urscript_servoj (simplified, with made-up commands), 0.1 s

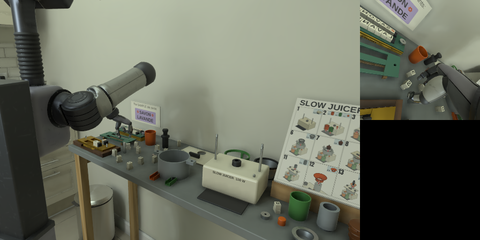R joints 113 22 56 111 -103 -87 141, 465 -65 913, 0 1 -100, 59 -81 -1, 21, tips 13 16 104, 13 63 105, 6 36 62, -8 34 55. Torso joints 765. Base. Camera -548 -673 1331, 91 30 -28, 32 -95 2
servoj([1.9781, 0.3814, 0.9777, 1.9442, -1.7907, -1.5266, 2.4591])
rq_move(187)
set_thumb([0.013, 0.016, 0.104])
set_index([0.013, 0.063, 0.105])
set_middle([0.006, 0.036, 0.062])
set_ring([-0.008, 0.034, 0.055])
set_torso([0.765])
set_base([0.000, 0.000, 0.0000])

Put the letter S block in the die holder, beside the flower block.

servoj([1.9591, 0.3870, 0.9568, 1.9185, -1.7837, -1.5317, 2.4936])
set_thumb([0.012, 0.016, 0.104])
set_middle([0.006, 0.037, 0.061])
